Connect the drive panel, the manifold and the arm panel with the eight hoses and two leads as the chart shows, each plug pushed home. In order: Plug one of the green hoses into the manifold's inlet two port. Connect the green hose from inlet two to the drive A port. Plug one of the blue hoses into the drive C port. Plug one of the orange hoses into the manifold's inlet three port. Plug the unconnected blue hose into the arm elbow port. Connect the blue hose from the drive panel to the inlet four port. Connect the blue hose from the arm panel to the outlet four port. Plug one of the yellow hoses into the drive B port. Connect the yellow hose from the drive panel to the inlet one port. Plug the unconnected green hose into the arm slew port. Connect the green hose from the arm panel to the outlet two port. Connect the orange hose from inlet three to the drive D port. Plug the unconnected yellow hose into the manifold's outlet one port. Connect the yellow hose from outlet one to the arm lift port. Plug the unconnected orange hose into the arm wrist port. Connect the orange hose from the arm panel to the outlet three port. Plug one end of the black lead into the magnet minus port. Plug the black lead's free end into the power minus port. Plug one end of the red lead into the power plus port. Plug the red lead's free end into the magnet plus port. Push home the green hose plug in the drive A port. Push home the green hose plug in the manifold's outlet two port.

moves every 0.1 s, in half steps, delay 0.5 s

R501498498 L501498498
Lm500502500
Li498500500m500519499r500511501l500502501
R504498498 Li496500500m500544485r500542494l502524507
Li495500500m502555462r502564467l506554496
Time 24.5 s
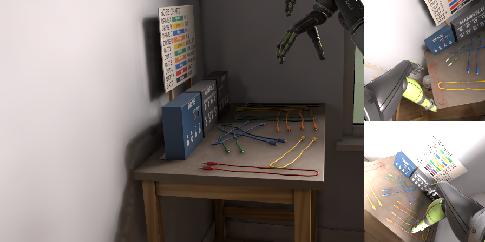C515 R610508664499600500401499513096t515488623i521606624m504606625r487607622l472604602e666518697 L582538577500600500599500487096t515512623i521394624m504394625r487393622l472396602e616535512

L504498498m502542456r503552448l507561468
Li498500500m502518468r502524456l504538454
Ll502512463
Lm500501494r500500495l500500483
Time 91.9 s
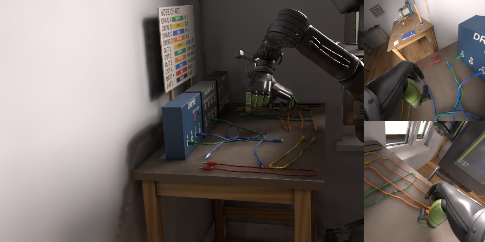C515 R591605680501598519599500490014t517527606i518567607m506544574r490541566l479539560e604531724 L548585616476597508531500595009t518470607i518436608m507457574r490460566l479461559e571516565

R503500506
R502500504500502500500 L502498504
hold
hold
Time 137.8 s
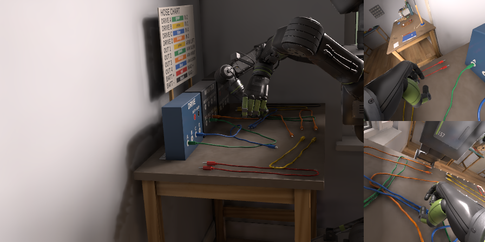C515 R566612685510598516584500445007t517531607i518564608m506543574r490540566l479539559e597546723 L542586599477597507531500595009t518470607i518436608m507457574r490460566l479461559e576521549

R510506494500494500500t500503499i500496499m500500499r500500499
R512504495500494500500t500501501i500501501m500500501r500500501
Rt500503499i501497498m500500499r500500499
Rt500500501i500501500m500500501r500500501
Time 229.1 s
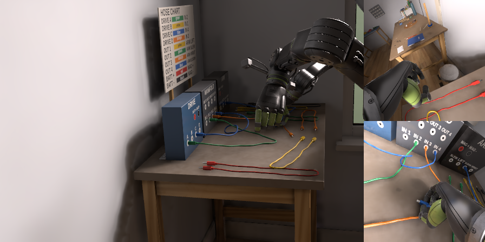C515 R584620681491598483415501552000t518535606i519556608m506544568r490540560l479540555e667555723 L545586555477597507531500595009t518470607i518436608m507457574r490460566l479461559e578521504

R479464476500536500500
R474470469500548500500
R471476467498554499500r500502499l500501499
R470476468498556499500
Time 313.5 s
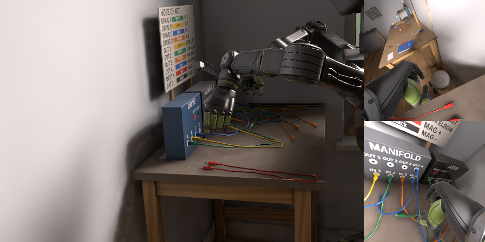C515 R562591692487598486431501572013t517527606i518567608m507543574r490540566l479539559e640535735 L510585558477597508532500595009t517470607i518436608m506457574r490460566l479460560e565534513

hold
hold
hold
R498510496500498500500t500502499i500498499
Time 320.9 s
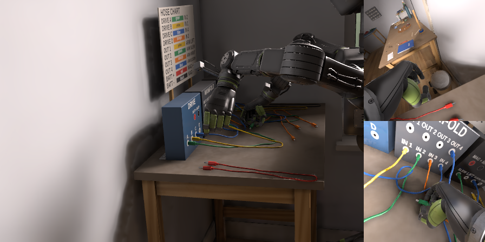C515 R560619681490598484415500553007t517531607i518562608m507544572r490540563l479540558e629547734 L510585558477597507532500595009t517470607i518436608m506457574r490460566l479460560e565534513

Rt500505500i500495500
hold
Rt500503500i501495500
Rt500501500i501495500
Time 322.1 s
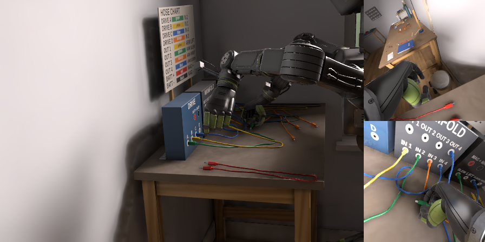C515 R560619681490598484415500553001t518535606i519558607m507544573r490540566l479540559e629547735 L510585558477597507532500595009t517470607i518436608m506457574r490460566l479460560e565534513

Rm500500497l500500498
R502498497m500500497r500501497l500501498
R501496494500502500500m500500497l500501498
R503494488500504500500
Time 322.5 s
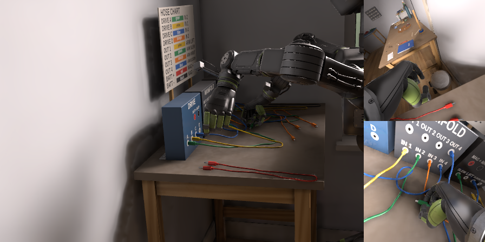C515 R560619681490598484415500553000t518535606i518557608m507544569r491540562l479540556e629547735 L510585558477597507532500595009t517470607i518436608m506457574r490460566l479460560e565534513

R505494480500504500500t501508496i502492496m500501498r499501499l500501498
R509494473500508500500
R514496469500512500500r499501499
R515500467500514500500t501509496i501491495r500501499
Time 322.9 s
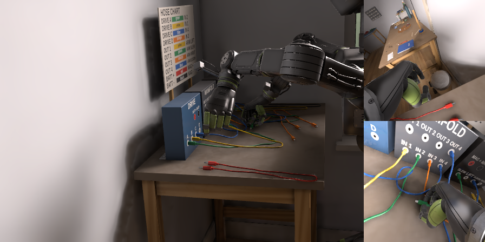C515 R560619681490598484415500553001t518535606i518557608m507544565r491540559l479540553e629547734 L510585558477597507532500595009t517470607i518436608m506457574r490460566l479460560e565534513

R514502469500514500500r500502499
R511506477500512500500t501509495
R509508484t501510495i502490495
R508506491500504500500
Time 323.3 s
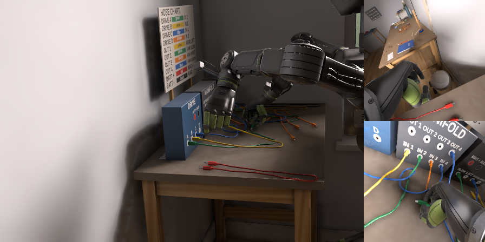C515 R561618677489598484417500556001t518535606i519557608m507545563r490541557l478542551e625546732 L510585558477597507532500595009t517470607i518436608m506457574r490460566l479460560e565533513

R506506494
Rt501511495i502489494
Rt501513494i502487493
R502502501t502514493i503486492
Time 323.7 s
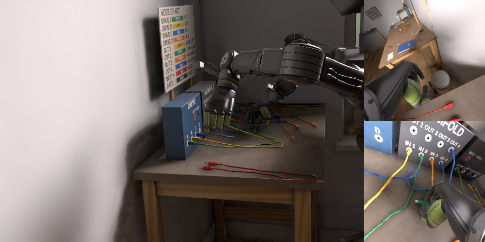C515 R564619671488598485423500564001t518535606i518557608m507545563r490543556l478542551e617546728 L510586558477597508532500595009t517470607i518436608m506457574r490460566l479460560e565533513

Rt502515492i502485491
Rt502514492i500487492
Rt502515491i502486491
hold
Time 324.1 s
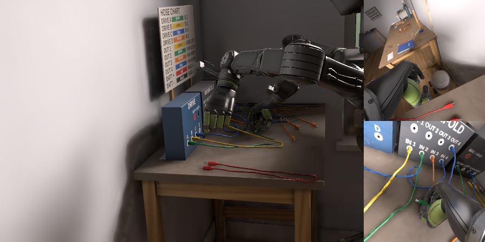C515 R564620670487598486425500566001t517535606i518557608m507545563r490543556l478542551e615547727 L510585558477597508532500595009t517470607i518436608m506457574r490460566l479460560e565533513

hold
hold
R502496501
R502490501
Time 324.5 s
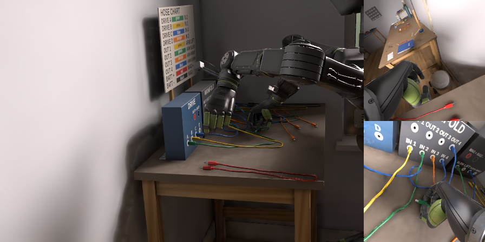C515 R565620669488598486424500566000t517535606i519557608m507545563r490543556l478542551e615547727 L510585558477597508532500595009t517470607i518436608m506457574r490460566l479460560e565534513

R501478498500502500500t502514493i502487492
R500466493500506500500t501509496i501491495e494476490
R495458481500516500500t501507497i500492496e476468474
R490456471500526500500e456468456
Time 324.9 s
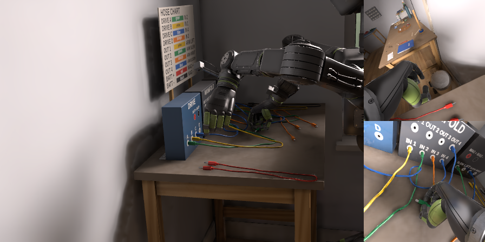C515 R565620669488598486424500566000t517536606i519557608m507545563r490543556l478542551e615547727 L510585558477597508532500595009t517470607i518436608m506457574r490460566l479460560e565534513

R485460466500536500500
R479462469500544500500t502508495i502492495
R473460482500548500500
R469460498502550501500t502509496i502491495
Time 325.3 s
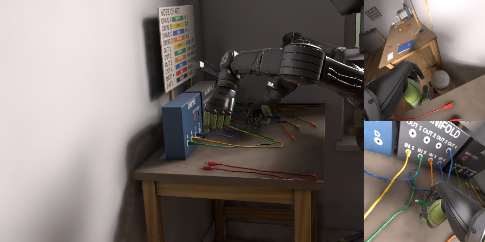C515 R564615669487598486427500568001t517535606i519557608m507545563r490543556l478542551e615544726 L510585558477597507532500595009t517470607i518436608m506457574r490460566l479460560e565533513

R464460509502550501500t501510495e479462453
R460460516500550500500i501490494e486456452
R459464522498552499500e490458454
R460472525497552501500t501509496i502491495e488470461
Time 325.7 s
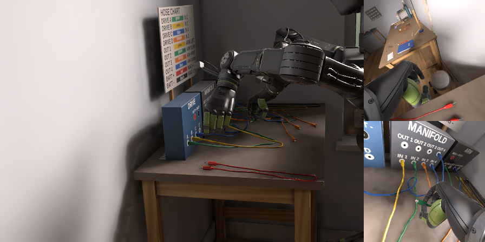C515 R560607662484598490449500586001t517535606i519557608m507545563r490543556l478542551e604538715 L510586558477597507532500595009t517470607i518436608m506457574r490460566l479460560e565533513

R459478529496550502500t501507497i502492496e488476461
R460484532496548502500e487488467
R462486529496542502500t501508496i501492495e486502476
R470490524496534502500
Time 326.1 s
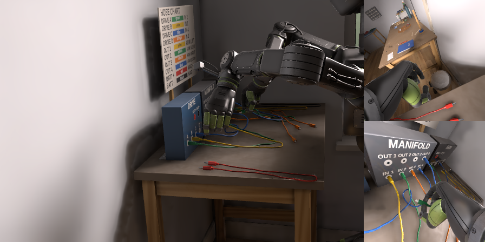C515 R552598664482598497485500599001t517535606i518557608m507545563r490543556l478542551e599531705 L510586558477597508532500595009t517470607i518436608m506457574r490460566l479460560e565534513

R481494517499520502500t501510495i501490494
R489496510499510502500i502490494
Rt501508497i501492496
hold
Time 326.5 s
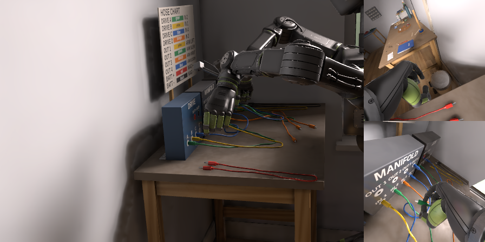C515 R542594671480598501523503597001t517535606i519557609m507545563r490543556l478542551e597526697 L510586558477597508532500595009t517470607i518436608m506457574r490460566l479460560e565533513

hold
Ri502492495
hold
R502498501
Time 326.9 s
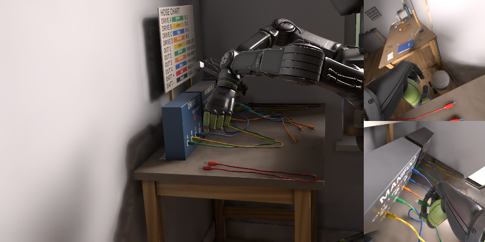C515 R538593673480598502536505593001t517535606i518557608m507545563r490543556l478542551e595528695 L510585558477597508532500595009t517470607i518436608m506457574r490460566l479460560e565534513

hold
hold
hold
R485498505501504503500
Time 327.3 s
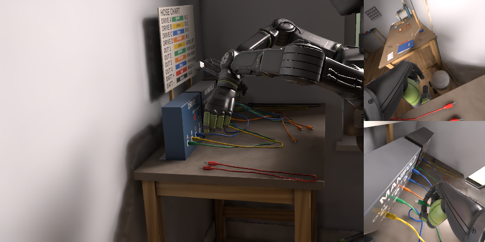C515 R538593673480598502536505593001t517535607i518557609m507545563r490543556l478542551e595528695 L510585558477597508532500595009t517470607i518436608m506457574r490460566l479460560e565534513

R468498511502508504500
R459498515502508504500
R458498517502504504500
R466498515502502504500
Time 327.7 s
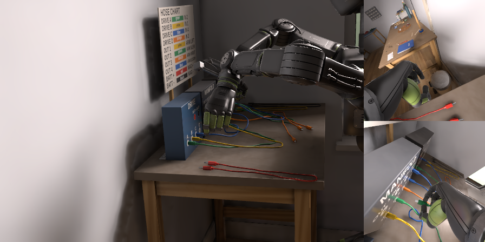C515 R538593673480598502536505593001t517535607i519557609m507545563r490543556l478542551e595528695 L510586558477597508532500595009t517470607i518436608m506457574r490460566l479460560e565534513

R475498511
R482496508
R488498505499500502500
R494498503
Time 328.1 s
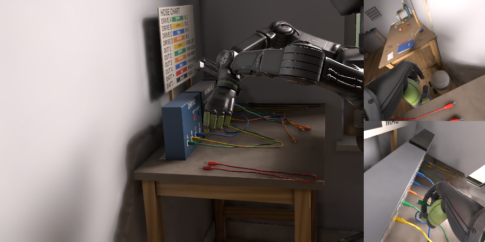C515 R530593676478597505540505591001t517535607i519557609m507545563r490543556l478542551e592530692 L510586558477597508532500595009t517470607i518436608m506457574r490460566l479460560e565534513

R492498505t503508496i501491495
Rt503510495i501490494
Rt504511494i502488493
Rt504513493i503487492
